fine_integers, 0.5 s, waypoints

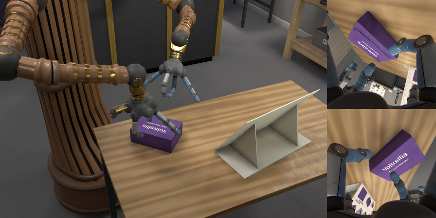R 627 -209 157, -5 20 -98, -22 95 21, 69, tips 0 -44 176, 146 0 157, 0 45 177, -146 0 157. L 569 37 148, 13 -56 -82, -19 80 -57, 48, tips 0 34 164, 145 0 159, 0 -34 164, -146 0 158. Base. Camera 1301 -1022 1010, -47 66 -59, 82 58 0
62730,-20862,15692,3576,-30807,-3245,6935,0,-4390,17628,14571,1,15714,3,4504,17692,-14552,-13,15746,56854,3731,14811,-3426,29126,-9145,4823,0,3367,16430,14500,-13,15850,-22,-3416,16443,-14571,12,15787,0,0,0

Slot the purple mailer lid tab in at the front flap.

62858,-21284,16066,3594,-30873,-2802,7632,0,-4753,17869,14578,1,15705,3,4754,17879,-14573,-14,15727,56757,4161,15310,-3445,29319,-8728,5282,0,3564,16582,14568,-13,15813,-22,-3668,16666,-14570,13,15814,2,-3,3
